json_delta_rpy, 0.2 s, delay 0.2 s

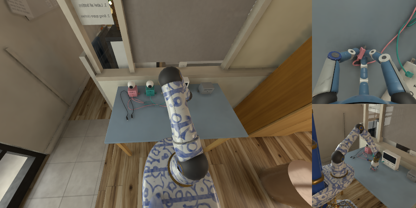R 504 -27 18, 17 31 -94, 99 -7 15, 9, tips 0 -21 146, 8 4 147, -7 4 147. Base. Camera 14 144 787, 60 -5 -80, -9 -100 0

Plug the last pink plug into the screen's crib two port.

{"arm": {"position": {"x": 0.1, "y": -1.5, "z": -1.1}, "rotation": {"roll": 7.2, "pitch": -1.7, "yaw": -0.9}, "thumb": {"thumb_x": 0.0, "thumb_y": 0.4, "thumb_z": 1.1}, "middle": {"middle_x": -1.2, "middle_y": -0.8, "middle_z": 0.4}}}
